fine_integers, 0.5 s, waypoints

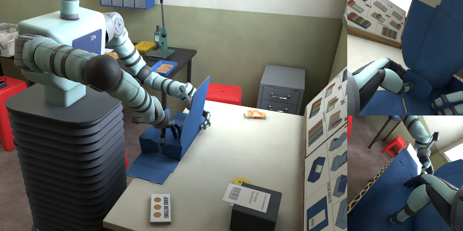R 437 -15 793, 16 0 -99, 21 98 4, 81, tips 11 -9 102, 18 82 106, 3 90 105. L 510 95 818, 2 -93 -37, -100 -2 0, 11, tips 13 -28 103, 17 -51 105, 3 -51 104. Base. Camera 802 -1000 1462, -30 83 -47, 94 35 2
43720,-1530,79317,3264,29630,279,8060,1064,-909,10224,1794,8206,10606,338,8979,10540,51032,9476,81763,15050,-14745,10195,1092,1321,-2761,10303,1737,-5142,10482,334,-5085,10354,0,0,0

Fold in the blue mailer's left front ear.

43732,-1627,77981,3083,29685,92,6778,1075,-514,10348,2084,7424,10774,331,8957,10544,47944,19779,83539,15017,-14811,10116,4958,1320,-865,10412,1739,-7165,10566,333,-6935,10480,-30,-24,-9
